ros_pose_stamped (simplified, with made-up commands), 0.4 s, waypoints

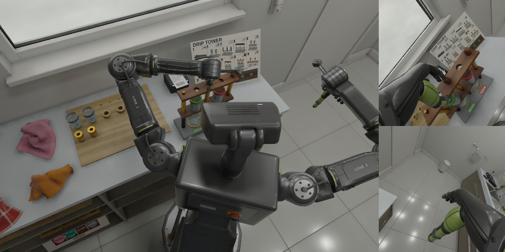R 488 -373 1135, 0 1 -100, 58 -82 -1, 96, tips 15 -12 123, 21 106 124, 4 106 125, -13 107 122, -28 104 102. L 446 133 1149, 2 1 -100, -97 -26 -3, 46, tips 15 -16 125, 24 -78 125, 6 -77 125, -10 -41 63, -22 -40 58. Base. Camera -262 68 1941, 51 10 -85, 23 -97 3
right_pose: {position: {x: 0.4883, y: -0.3732, z: 1.1345}, orientation: {x: -0.953, y: -0.303, z: 0.001, w: 0.004}}
right_gripper: {position: 0.0960}
right_thumb: {thumb_x: 0.0150, thumb_y: -0.0120, thumb_z: 0.1231}
right_index: {index_x: 0.0211, index_y: 0.1056, index_z: 0.1242}
right_middle: {middle_x: 0.0040, middle_y: 0.1063, middle_z: 0.1253}
right_ring: {ring_x: -0.0125, ring_y: 0.1067, ring_z: 0.1216}
right_little: {little_x: -0.0282, little_y: 0.1044, little_z: 0.1022}
left_pose: {position: {x: 0.4462, y: 0.1326, z: 1.1490}, orientation: {x: -0.793, y: 0.609, z: -0.007, w: 0.010}}
left_gripper: {position: 0.0460}
left_thumb: {thumb_x: 0.0146, thumb_y: -0.0164, thumb_z: 0.1246}
left_index: {index_x: 0.0238, index_y: -0.0776, index_z: 0.1252}
left_middle: {middle_x: 0.0061, middle_y: -0.0772, middle_z: 0.1251}
left_ring: {ring_x: -0.0103, ring_y: -0.0409, ring_z: 0.0633}
left_little: {little_x: -0.0218, little_y: -0.0396, little_z: 0.0583}
base: {forward: 0.0000, left: 0.0000, turn_left: 0.000}

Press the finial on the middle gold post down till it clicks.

right_pose: {position: {x: 0.4886, y: -0.3734, z: 1.1343}, orientation: {x: -0.953, y: -0.303, z: 0.002, w: 0.003}}
left_pose: {position: {x: 0.4449, y: 0.1324, z: 1.1316}, orientation: {x: -0.793, y: 0.609, z: -0.003, w: 0.009}}
left_gripper: {position: 0.0459}
left_thumb: {thumb_x: 0.0147, thumb_y: -0.0165, thumb_z: 0.1246}
left_index: {index_x: 0.0240, index_y: -0.0765, index_z: 0.1252}
left_middle: {middle_x: 0.0060, middle_y: -0.0767, middle_z: 0.1251}
left_ring: {ring_x: -0.0103, ring_y: -0.0408, ring_z: 0.0654}
left_little: {little_x: -0.0214, little_y: -0.0393, little_z: 0.0588}
base: {forward: 0.0000, left: -0.0002, turn_left: 0.000}
